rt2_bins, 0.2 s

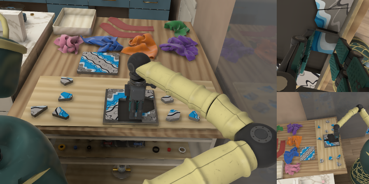R 604 9 880, 0 0 -100, -72 -70 0, 38. Base. Camera -63 -492 1615, 64 47 -60, 63 -77 6

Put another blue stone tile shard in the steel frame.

0 128 128 122 128 128 128 187 128 128 128
